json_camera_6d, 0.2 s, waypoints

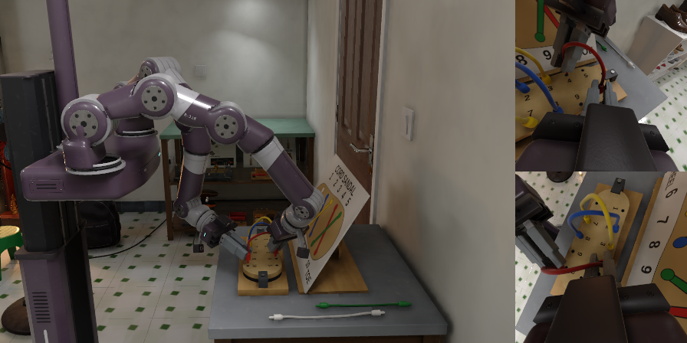R 48 204 1283, -33 58 75, 86 -16 49, 12. L -34 217 1250, 75 53 -40, -58 23 -78, 12. Base. Camera 1433, -1 -96 -27
{"right": {"position": [0.048, 0.204, 1.283], "rotation": [-0.403, -0.800, 0.444, 0.855, -0.156, 0.494], "gripper": 0.012}, "left": {"position": [-0.034, 0.217, 1.250], "rotation": [0.326, -0.816, -0.478, -0.577, 0.229, -0.784], "gripper": 0.012}, "base": [0.000, 0.000, 0.000]}

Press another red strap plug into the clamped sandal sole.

{"right": {"position": [0.048, 0.204, 1.283], "rotation": [-0.403, -0.800, 0.444, 0.855, -0.156, 0.494], "gripper": 0.000}, "left": {"position": [-0.034, 0.217, 1.249], "rotation": [0.326, -0.816, -0.478, -0.577, 0.229, -0.784], "gripper": 0.000}, "base": [0.000, 0.000, 0.000]}
